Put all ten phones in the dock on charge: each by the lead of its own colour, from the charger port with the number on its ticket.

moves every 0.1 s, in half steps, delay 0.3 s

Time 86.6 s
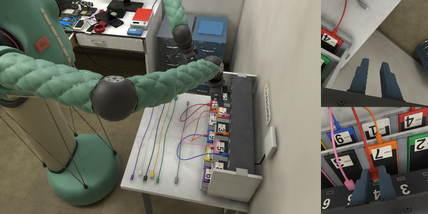C549 R564721445530595494520500598015e464618364 L536717507530595508472501596021e484630618

hold
L497498500
hold
L497498500
hold
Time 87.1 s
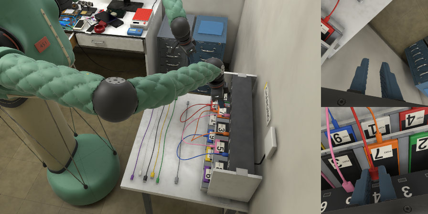C549 R565723445530595494520500598015e464621365 L534711512529595512460500592021e480626622

R496494498
L497494497
hold
R496496498 L497496497
hold
hold
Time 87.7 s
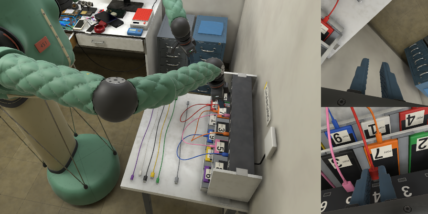C549 R565722445530595494520500598015e464620365 L534712513529595512460500592021e480626622

R502498493
R508498488
R509498490
R509496492
R509496495
R510496497
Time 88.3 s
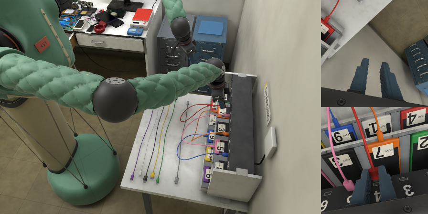C549 R566723443530595494520500598015e464621364 L534712512529595512460500592021e480626622

R513496497
R519496495
R520496493
R519496495
R513496494
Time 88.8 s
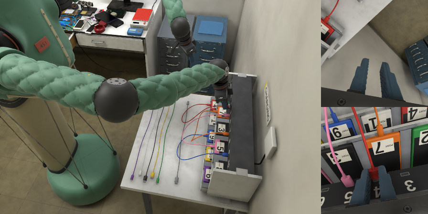C549 R569722443529596494520500598015e465623366 L534711512529595512460500592021e480626622

hold
R507496496
R502496496
R497496497
R493496498
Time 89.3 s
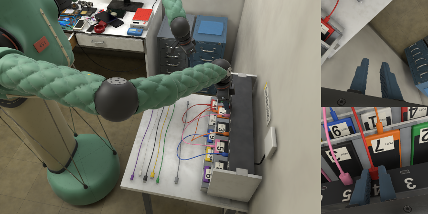C549 R570722442528596494520500598015e466623367 L533711512529595512460500592021e480627622

hold
hold
hold
hold
R494496499500500500510
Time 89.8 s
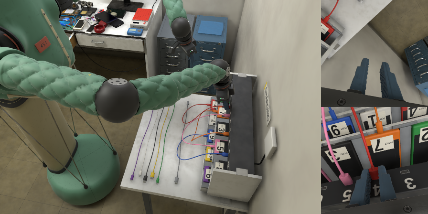C549 R570723442530595494520500598015e465622365 L534712512529595512460500592021e480627622

R494496499500500500507
hold
hold
R494486499e508504516 L487500497500494500500
R492470499 L471506493500486500500
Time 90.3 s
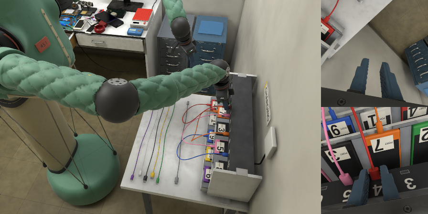C549 R570723442530595494520500598025e465622365 L534712512529595512460500592021e480626622

R483452501500502500500 L453512487500478500500
R466444502500508500500 L440520485500472500500
R439448504500516500500 L432528481500468500500
R413470499500526500500 L431534482501464502500
R400488486500534500500 L431540482501462502500
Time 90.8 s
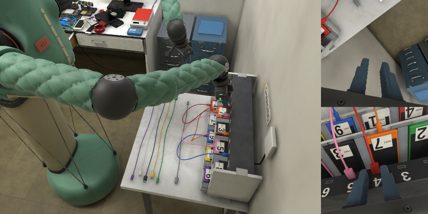C549 R567716443530595493521500598022e464618365 L527714511527595515449500586021e481627621

R403496464500536500500e479484468 L433544482500462500500e523532465
R409500443500536500500e474490459 L438548484500464500500
R413504432501538502500e469492453 L438550484500464500500
R416506427501538502495e466498450 L438552484500462500500
R413506424500538503500 L438554484500462500500
